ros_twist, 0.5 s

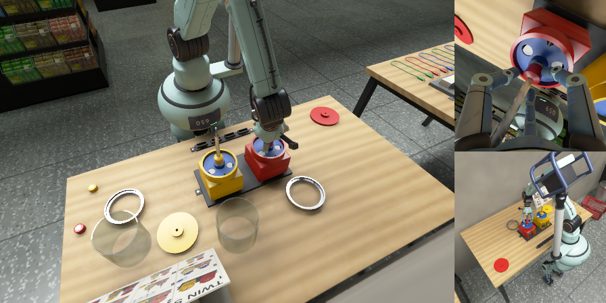R 354 141 169, -36 30 -88, -22 -95 -23, 43, tips 0 -29 147, 26 15 147, -25 15 147. Base. Camera 793 -185 718, -61 24 -76, 39 92 -3

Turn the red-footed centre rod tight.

twist: {linear: {x: 0.008, y: 0.001, z: -0.016}, angular: {x: 0.01, y: -0.01, z: 0.00}}
gripper: {position: 0.043}
thumb: {thumb_x: 0.000, thumb_y: 0.000, thumb_z: 0.000}
index: {index_x: 0.000, index_y: 0.000, index_z: 0.000}
middle: {middle_x: 0.000, middle_y: 0.000, middle_z: 0.000}
cmd_vel: {linear: {x: 0.000, y: 0.000}, angular: {z: 0.000}}
